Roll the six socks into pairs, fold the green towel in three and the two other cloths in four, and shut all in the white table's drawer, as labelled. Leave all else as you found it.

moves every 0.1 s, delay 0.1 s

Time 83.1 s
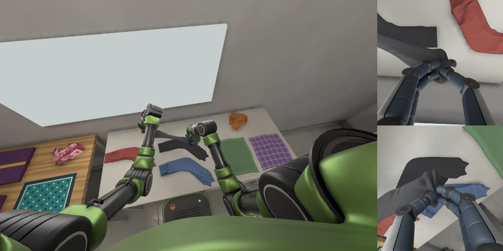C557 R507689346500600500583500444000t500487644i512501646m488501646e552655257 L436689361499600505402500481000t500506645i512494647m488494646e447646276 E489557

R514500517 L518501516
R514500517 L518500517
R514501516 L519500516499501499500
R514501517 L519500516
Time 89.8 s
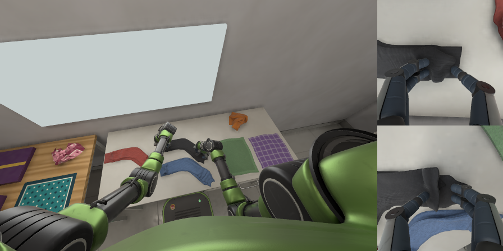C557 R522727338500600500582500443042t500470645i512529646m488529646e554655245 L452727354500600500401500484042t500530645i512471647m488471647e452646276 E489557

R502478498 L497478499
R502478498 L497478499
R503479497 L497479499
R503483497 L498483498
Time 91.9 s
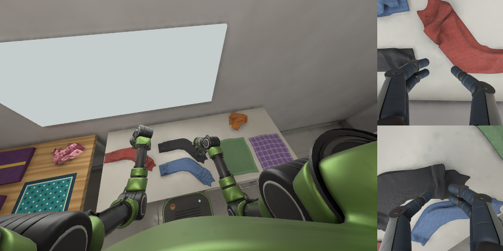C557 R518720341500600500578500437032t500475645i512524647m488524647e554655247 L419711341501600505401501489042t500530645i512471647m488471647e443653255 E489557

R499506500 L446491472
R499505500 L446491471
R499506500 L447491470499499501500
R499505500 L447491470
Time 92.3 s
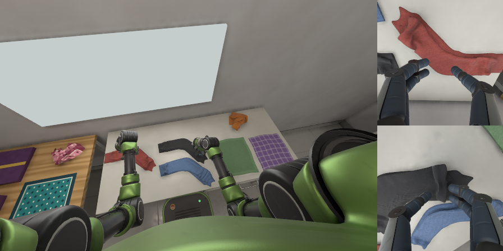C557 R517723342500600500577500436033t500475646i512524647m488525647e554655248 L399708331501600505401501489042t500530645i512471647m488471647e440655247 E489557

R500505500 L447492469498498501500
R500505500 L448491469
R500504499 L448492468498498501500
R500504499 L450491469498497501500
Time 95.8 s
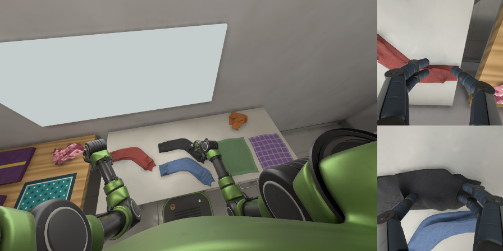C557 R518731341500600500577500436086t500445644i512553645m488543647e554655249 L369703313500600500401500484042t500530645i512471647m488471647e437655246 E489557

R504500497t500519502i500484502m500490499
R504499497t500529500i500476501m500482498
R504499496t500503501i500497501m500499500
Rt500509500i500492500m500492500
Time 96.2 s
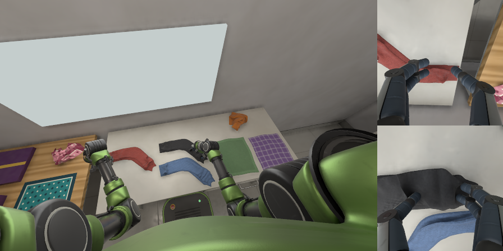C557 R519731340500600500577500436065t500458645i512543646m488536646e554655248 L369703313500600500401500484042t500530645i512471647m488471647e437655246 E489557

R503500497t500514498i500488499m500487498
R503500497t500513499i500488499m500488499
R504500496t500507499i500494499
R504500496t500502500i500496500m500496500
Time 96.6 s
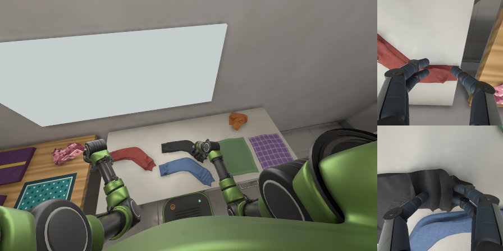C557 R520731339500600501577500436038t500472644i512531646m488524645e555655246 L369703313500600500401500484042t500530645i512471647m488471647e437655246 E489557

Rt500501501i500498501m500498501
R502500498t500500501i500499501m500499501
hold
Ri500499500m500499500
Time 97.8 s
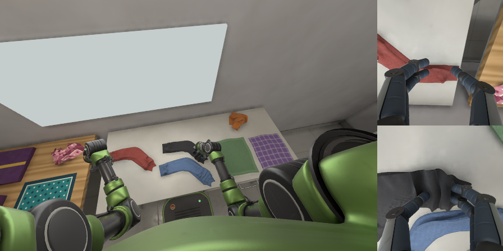C557 R521729338500600500577500436040t500470645i512529646m488526646e555654244 L369703313500600500401500484042t500530645i512471647m488471647e437655246 E489557

R505485495
R505485495
R505485494
R505485493
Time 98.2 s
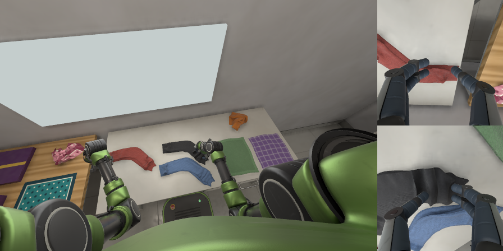C557 R523725337500600501577500436044t500469645i512530646m488530646e555654242 L369703313500600500401500484042t500530645i512471647m488471647e437655246 E489557

R505486493
R504488494
R503492495
hold
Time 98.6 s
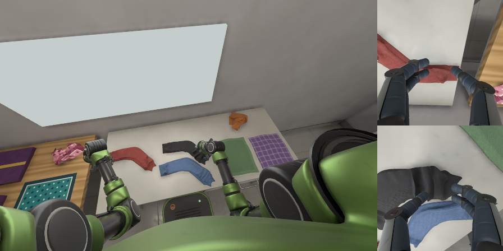C557 R524720335500600501577500436044t500469645i512530646m488530646e555654240 L369703313500600500401500484042t500530645i512471647m488471647e437655246 E489557

R501498498
hold
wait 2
R501502499t500502500i500499500m500499500
R502505499t500510498i500492499m500493499
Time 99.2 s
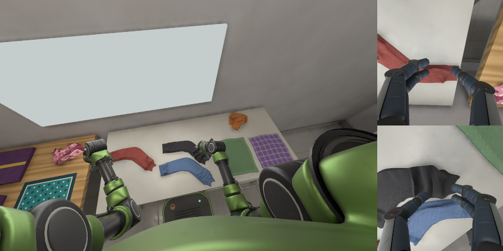C557 R524719334500600500577500436044t500469645i512530646m488530646e556654239 L369703313500600500401500484042t500530645i512471647m488471647e437655246 E489557

R503509499t500502500i500498500m500499500
R503512499t500511497i500491498m500491498
R503514498t500497502i500501501m500501501
R503514498499500501500t500497501m500501501
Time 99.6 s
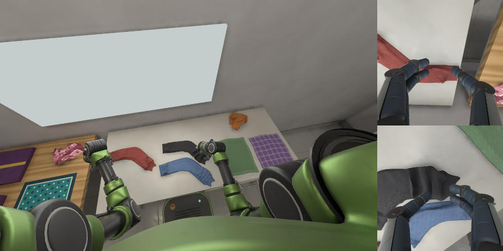C557 R525722334500600500577500436034t500475644i512526646m488526646e555654239 L369703313500600500401500484042t500530645i512471647m488471647e437655246 E489557

R502514499
R501514499
R501515499
R501514499
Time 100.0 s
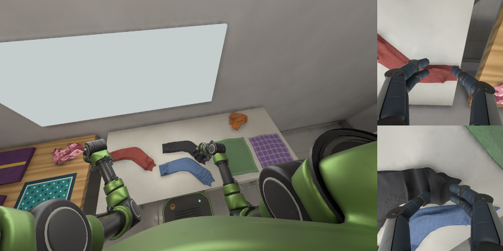C557 R526727334500600499577500436037t500472645i512527647m488527647e555654240 L369703313500600500401500484042t500530645i512471647m488471647e437655246 E489557

R501512499
R500508499
R500505499
hold
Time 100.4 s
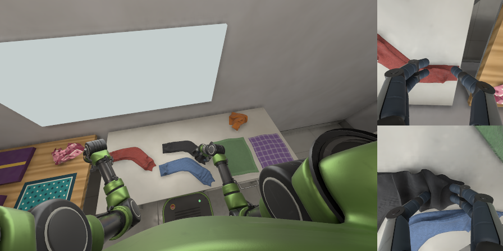C557 R526731334499600499577500436038t500472645i512527647m488527647e555654241 L369703313500600500401500484042t500530645i512471647m488471647e437655246 E489557

Rt500500501
hold
R501501498500500499500t500499501
hold
hold
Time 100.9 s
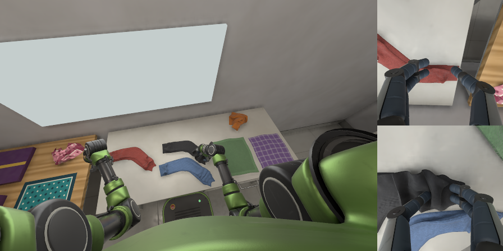C557 R526731334500600500577501436037t500473645i512527647m488527647e555654241 L369703313500600500401500484042t500530645i512471647m488471647e437655246 E489557

hold
Rt500505500i500494500m500495500
hold
Ri500494500m500495500
Rt500505500i500494500m500495500
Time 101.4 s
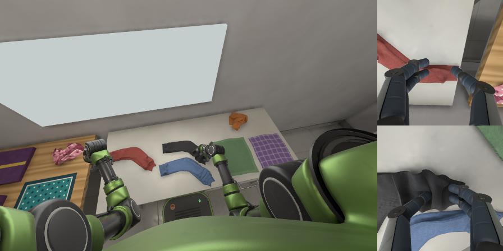C557 R526731334500600500577501436030t500476645i512522647m488523647e555654240 L369703313500600500401500484042t500530645i512471647m488471647e437655246 E489557

Ri500494500m500495500
Rt500504500i500494499m500495500
Rt500504500i500494499m500495500
Rt500504500i500494500m500495500
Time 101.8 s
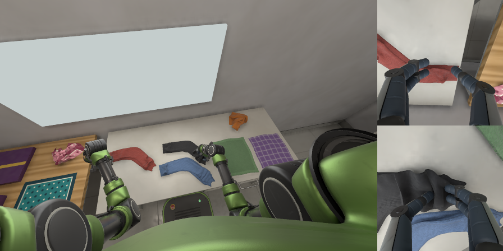C557 R526731334500600500577500436021t500479645i512517647m488518647e555654241 L369703313500600500401500484042t500530645i512471647m488471647e437655246 E489557

Rt500504500m500495500
Rt500504500i500495500m500495500
Rt500504500i500494500m500495500
Rt500504501i500494500m500495500
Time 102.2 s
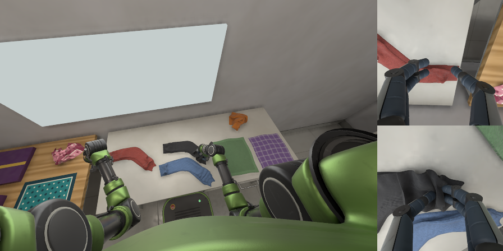C557 R526731334500600500577500436010t500484645i512510647m488512647e555654241 L369703313500600500401500484042t500530645i512471647m488471647e437655246 E489557

Rt500504501i500495500m500495500
Rt500504501i500494500m500495500
Rt500506500i500494500m500494500
Rt500501499i500494499m500494499
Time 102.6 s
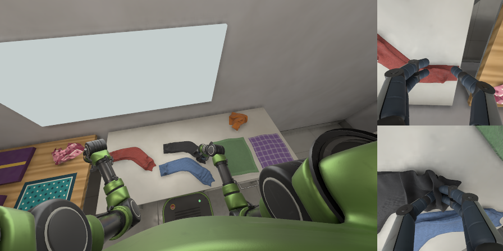C557 R526731334500600500577500436003t500487646i512506647m488508647e555654241 L369703313500600500401500484042t500530645i512471647m488471647e437655246 E489557

R501503498m500494499
Rt500508497i500493497m500495498
Rt500518492i500487493m500489494
Rt500526487i500480489m500483490
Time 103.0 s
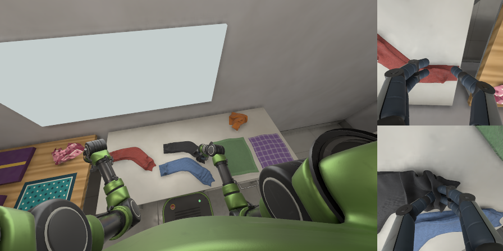C557 R525731334500600500577500436000t500487646i512503648m488504647e555654241 L369703313500600500401500484042t500530645i512471647m488471647e437655246 E489557

Rt500527485i500479488m500481489
hold
Rt500526486
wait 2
R503500497
R505497495
R508494493
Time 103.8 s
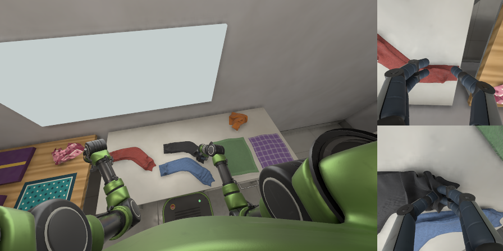C557 R526731334500600500577500436000t500489645i512502647m488503646e555654241 L369703313500600500401500484042t500530645i512471647m488471647e437655246 E489557

R510492491
R511491490
R511491490
R511492489
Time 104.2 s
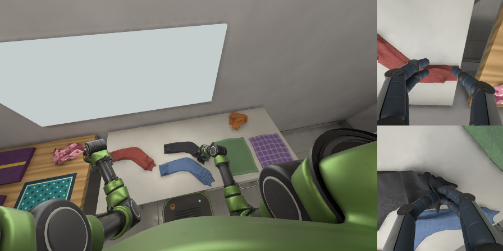C557 R529728331500600500577500436000t500489645i512502647m488503646e555653236 L369703313500600500401500484042t500530645i512471647m488471647e437655246 E489557

R512494489
R512495489
R512495488
R512496488
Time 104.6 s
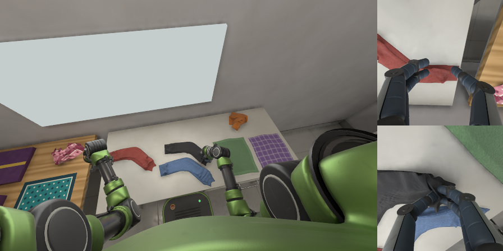C557 R532726328500600500577500436000t500489645i512502647m488503646e554652232 L369703313500600500401500484042t500530645i512471647m488471647e437655246 E489557

R512496488
R510498490
R508499492
hold
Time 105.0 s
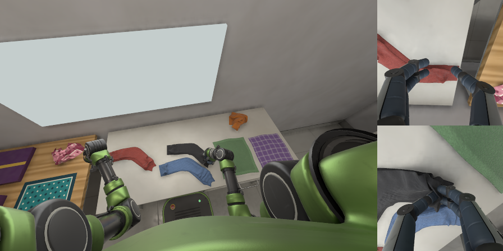C557 R536725325500600500577500436000t500489645i512502647m488503646e553651229 L369703313500600500401500484042t500530645i512471647m488471647e436655246 E489557

hold
hold
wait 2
R500496499
R500492500
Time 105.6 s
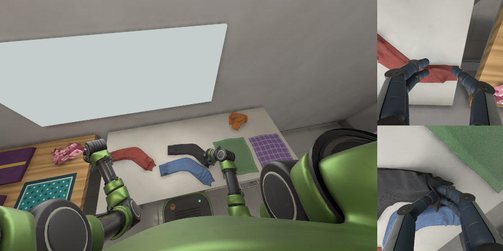C557 R537725324500600500577500436000t500489645i512502647m488503646e553651228 L369703313500600500401500484042t500530645i512471647m488471647e436655246 E489557

R499488502
R498486503
R496487506
R494490508499500499500
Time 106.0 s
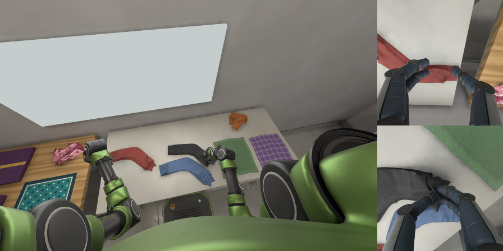C557 R536721325500600500577500436000t500489645i512502647m488503646e553651229 L369703313500600500401500484042t500530645i512471647m488471647e436655246 E489557

R491494511498500498500
R489497512496500496500
R488499512495500495500
R488499512496500495500
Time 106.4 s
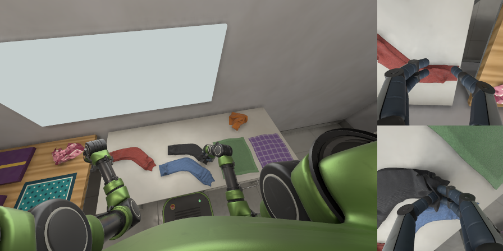C557 R533720328503600497577496436000t500489645i512502647m488503646e554652233 L369703313500600500401500484042t500530645i512471647m488471647e436655246 E489557

R488500511497500496500
R488501510
R488503509
R488505509
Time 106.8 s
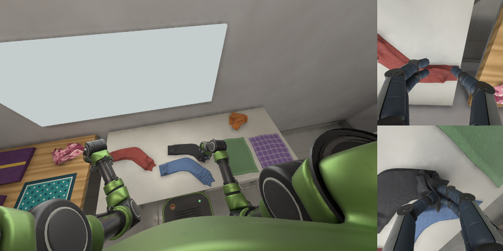C557 R529720332508599493577490437000t500489645i512502647m488503646e555654240 L369703313500600500401500484042t500530645i512471647m488471647e437655246 E489557

R489508509
R490510508
R492512506501500501500
R494513505502500503500
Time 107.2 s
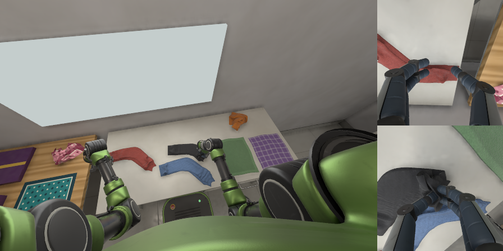C557 R525723335508599493577490437000t500489645i512502647m488503646e555654244 L369703313500600500401500484042t500530645i512471647m488471647e437655246 E489557

R496511502503500503500
R498508501503500504500
R500505499
hold
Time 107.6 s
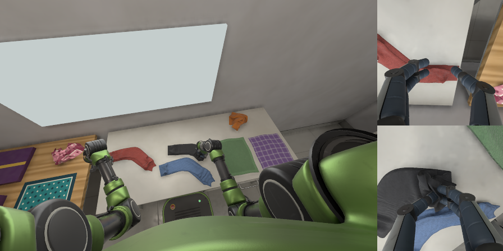C557 R524727336504600496577494436000t500489645i512502647m488503646e555655245 L369703313500600500401500484042t500530645i512471647m488471647e437655246 E489557

hold
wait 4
Rt500521489i500485491m500487492
Rt500500498i500506499m500508500
Rt500476501i500530500m500527501
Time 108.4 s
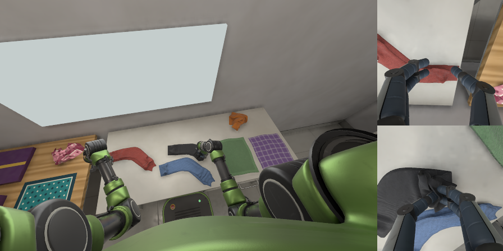C557 R524727336503600496577495436000t500489645i512503647m488503646e555654244 L369703313500600500401500484042t500530645i512471647m488471647e437655246 E489557

Rt500469502i500535501m500532502
Rt500468501i500531500m500528501
Rt500483499i500520499m500521499
Rt500493499m500512499
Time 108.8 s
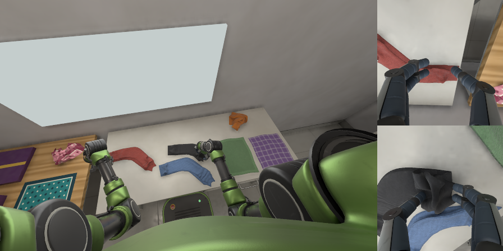C557 R524727336503600496577495436058t500460646i512536647m488534647e555654244 L369703313500600500401500484042t500530645i512471647m488471647e437655246 E489557

hold
hold
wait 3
R500496500
R500493500501500500500
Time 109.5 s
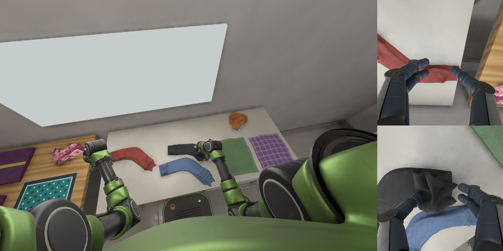C557 R524727336503600496577495436069t500456645i512543646m488543647e555654244 L369703313500600500401500484042t500530645i512471647m488471647e437655246 E489557

R500489500501500501500
R501487499502500501500
R501485498501500502500
R501484498501500502500
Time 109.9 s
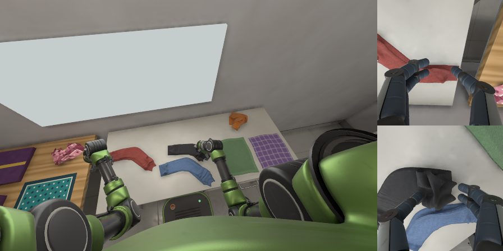C557 R524724337503600498577497436069t500456645i512543646m488543647e555654243 L369703313500600500401500484042t500530645i512471647m488471647e437655246 E489557

R501484498501500502500
R501484499
R500487499501500501500
R500490500501500501500
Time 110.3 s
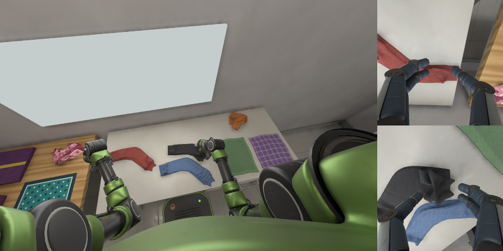C557 R524718336501600499577499436069t500456645i512543646m488543647e555654241 L369703313500600500401500484042t500530645i512471647m488471647e437655246 E489557

hold
hold
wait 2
R500501499t500509500i500491500m500492500
R499504500t500512500i500488500m500488500
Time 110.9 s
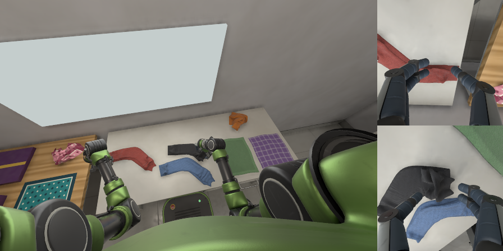C557 R524717336500600500577500436069t500456645i512543646m488543647e555654241 L369703313500600500401500484042t500530645i512471647m488471647e437655246 E489557

R498507501t500512500i500488500m500488500
R497509502t500503500i500497500m500497500
R497510502t500512498i500491499m500491499
R497510501t500503500i500498500m500498500
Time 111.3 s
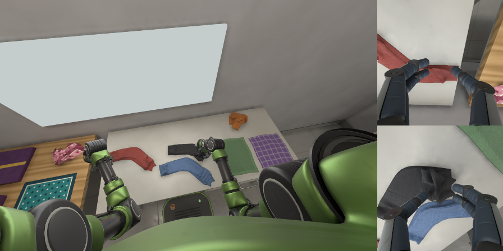C557 R523719337500600500577500436048t500467645i512532647m488532647e555654242 L369703313500600500401500484042t500530645i512471647m488471647e437655246 E489557

R498511500t500511497i500491498m500490498
R499511499t500497501i500501500m500500501
R500512499m500501500
R500511500i500503501
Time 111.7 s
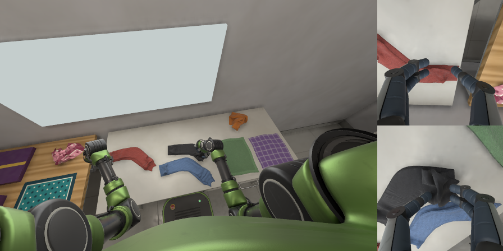C557 R522722337500600499577500436033t500475644i512526645m488526646e555654243 L369703313500600500401500484042t500530645i512471647m488471647e437655246 E489557

R500511499m500502500
R500511499
R501509499
R501507500
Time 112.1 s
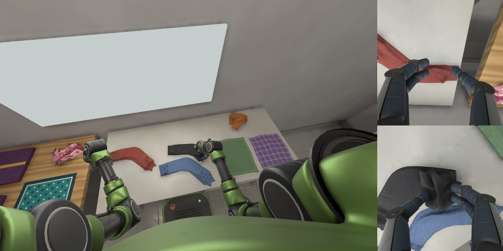C557 R522726337500600500577500436041t500470645i512529646m488529646e555654244 L369703313500600500401500484042t500530645i512471647m488471647e437655246 E489557

hold
hold
hold
hold
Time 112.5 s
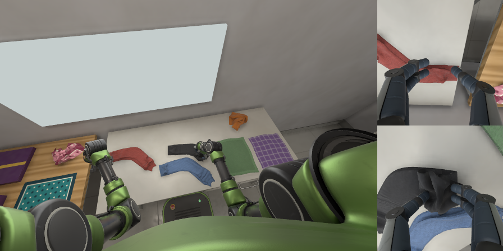C557 R522728338500600500577500436041t500470645i512529646m488529646e555654244 L369703313500600500401500484042t500530645i512471647m488471647e437655246 E489557

hold
Rt500505500i500495500m500495500
hold
Rt500505500
Rt500505500i500495500m500495500
Rt500505500i500496500m500496500
Rt500505500i500496500m500496500
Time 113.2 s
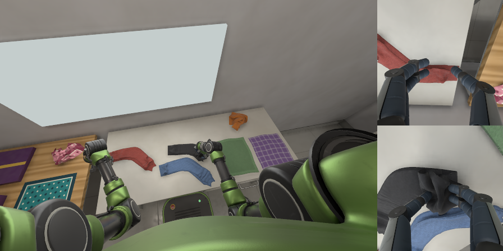C557 R522728338500600500577500436029t500477645i512523646m488523646e555654244 L369703313500600500401500484042t500530645i512471647m488471647e437655246 E489557

Rt500505500i500495500m500496500
Rt500505500m500496500
Rt500505500i500496500m500496500
Rt500505500i500495500m500496500
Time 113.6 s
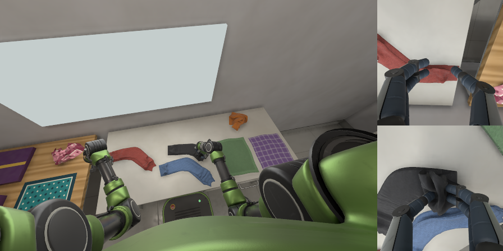C557 R522728338500600500577500436019t500483645i512518646m488518646e555654244 L369703313500600500401500484042t500530645i512471647m488471647e437655246 E489557

Rt500505500m500496500
Rt500505500i500495500m500496500
Rt500505500i500495500m500495500
Rt500505500i500495500m500495500
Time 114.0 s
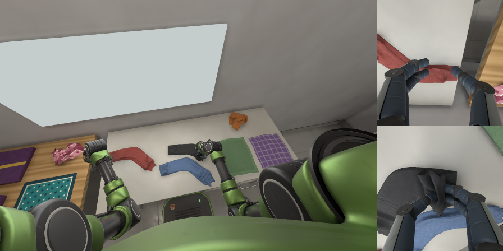C557 R522728338500600500577500436009t500488646i512514647m488514646e555654244 L369703313500600500401500484042t500530645i512471647m488471647e437655246 E489557

Rt500506500i500495500m500495500
Rt500506500i500494500m500495500
Rt500507499i500494499m500494499
Rt500502499i500493499m500493499
Rt500502498i500492499m500492499
Ri500497499m500492499
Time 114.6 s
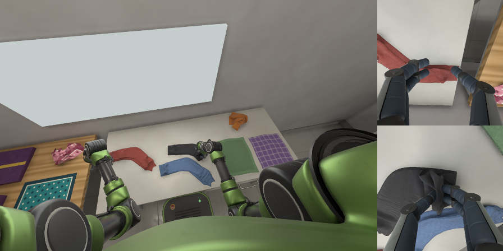C557 R522728338500600500577500436003t500490648i512510648m488511648e555654244 L369703313500600500401500484042t500530645i512471647m488471647e437655246 E489557

Rm500492498
Rt500505498i500495498m500496498
Rt500514494i500488495m500490495
Rt500523488i500481491m500483491
Rt500529483i500477488m500477488
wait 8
R501496499
R501493498
